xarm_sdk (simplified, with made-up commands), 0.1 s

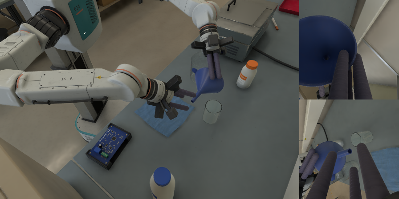R 707 -372 275, 65 43 -63, 9 -87 -49, 44. L 789 -264 298, 31 -82 -48, 86 3 52, 11. Camera 737 -787 803, -23 57 -79, 95 29 -7
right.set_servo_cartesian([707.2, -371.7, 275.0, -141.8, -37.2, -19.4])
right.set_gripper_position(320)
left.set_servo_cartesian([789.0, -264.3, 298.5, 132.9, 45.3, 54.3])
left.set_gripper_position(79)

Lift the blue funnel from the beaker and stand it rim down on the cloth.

right.set_servo_cartesian([707.4, -371.5, 274.9, -141.8, -37.2, -19.6])
left.set_servo_cartesian([789.0, -264.3, 298.8, 132.9, 45.3, 54.3])
left.set_gripper_position(56)
